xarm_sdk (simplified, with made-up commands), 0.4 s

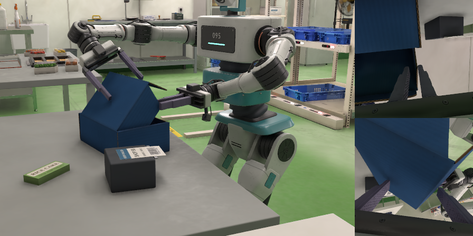R 574 36 207, -29 70 -65, -92 -2 39, 123. L 513 160 158, 100 7 -4, -7 100 -5, 22. Base. Camera 1236 1295 473, -55 -79 -26, -82 57 0
right.set_servo_cartesian([573.9, 35.9, 207.2, 148.8, 40.7, -110.2])
right.set_gripper_position(815)
left.set_servo_cartesian([513.3, 159.9, 158.3, -128.4, 86.3, -124.6])
left.set_gripper_position(146)
base.move(0.0, 0.0, 0.0)

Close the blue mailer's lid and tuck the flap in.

right.set_servo_cartesian([574.4, 36.3, 207.0, 149.0, 40.8, -110.1])
left.set_servo_cartesian([513.4, 204.1, 160.2, -202.4, 80.8, -206.9])
left.set_gripper_position(266)
